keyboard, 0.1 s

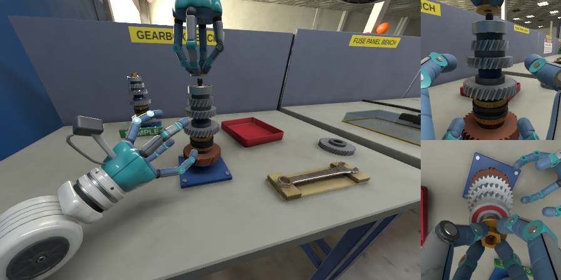R -23 2 319, 0 100 0, -98 0 19, 14, tips 0 -12 122, 17 0 124, 0 15 122, -19 0 124. L -71 121 255, 60 -25 76, 45 -68 -58, 90, tips 0 52 123, 51 0 123, 0 -51 123, -51 0 123. Base. Camera 258, 0 46 89, 100 0 0

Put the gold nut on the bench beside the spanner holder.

R> r4 e7 x14 thumb 0 -2 1 index 2 0 1 middle 0 2 2 ring -2 0 2
